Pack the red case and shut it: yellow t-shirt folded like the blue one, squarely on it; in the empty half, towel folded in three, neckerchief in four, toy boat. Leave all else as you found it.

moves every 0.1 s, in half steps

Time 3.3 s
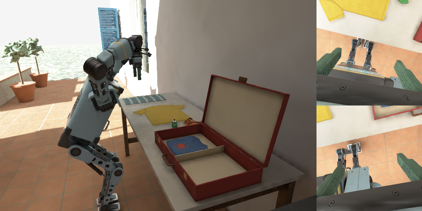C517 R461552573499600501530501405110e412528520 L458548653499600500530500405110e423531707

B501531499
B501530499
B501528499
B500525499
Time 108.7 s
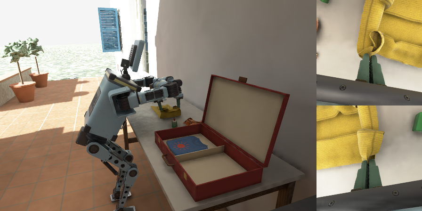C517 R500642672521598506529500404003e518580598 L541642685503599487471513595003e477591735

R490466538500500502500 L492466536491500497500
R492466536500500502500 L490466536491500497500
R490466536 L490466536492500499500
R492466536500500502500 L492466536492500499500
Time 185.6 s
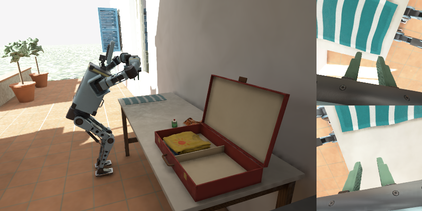C517 R440594778500600500595500531032e438562704 L417594829500600500405500468032e376552892

B500512500
B500511500
B499510500
B499509500
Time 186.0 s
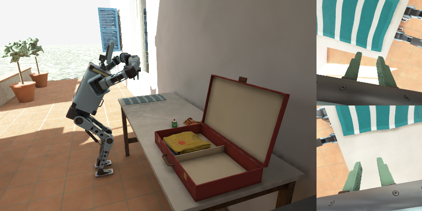C517 R439594783500600500595500531032e436562709 L415594834500600500405500468032e374552896

B500507500
B500506500
B500505500
B500504500
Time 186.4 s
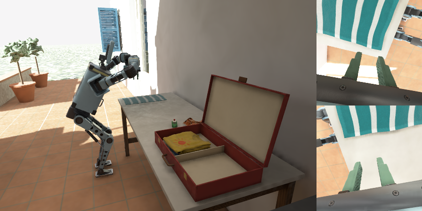C517 R438594785500600500595500531032e435562711 L415594836500600500405500468032e373552899

hold
hold
hold
hold
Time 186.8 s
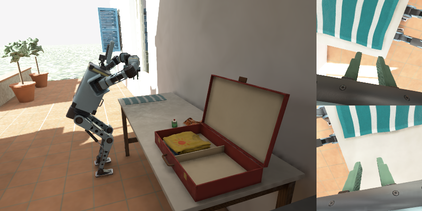C517 R438594785500600500595500531032e435562712 L414594836500600500405500468032e373552899

hold
R488518502 L491518506
R476536504 L482538511500502500500
R468548505500502500500 L476550514
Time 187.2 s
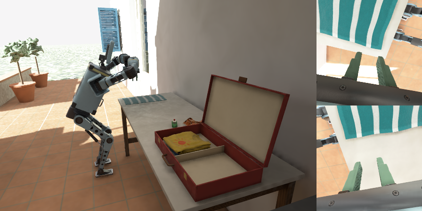C517 R435599786500600500595500531032e436564711 L412599838500600500405500469032e372554902

R466550505 L476552516
R462556506500502500500 L472556517500502500500
R461560506e506516501 L470560517e482524529
R457564507500502500500e507516505 L469564519500502500500e480524529
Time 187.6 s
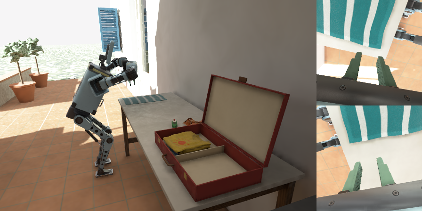C517 R426611787500600500595500530032e437568711 L406611841500600500405500470032e370560908

R455564507e508520509 L469566519500504500500e482528529
R455568507500502502500e510526513 L467568520
R457570507e510528515 L469570519
R461570506500502500500e511528517 L472570517500502500500
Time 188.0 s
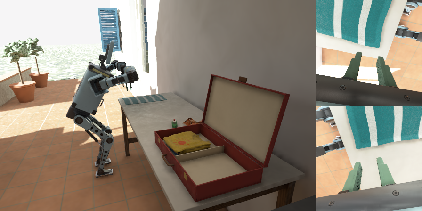C517 R417626788500600500596500528032e439573714 L399626845500600500404500472032e366567914

R466570503e510530515 L476570512
R474570502e510534513 L481570507
R482570501e509534509 L486568504
R488566500 L492564501
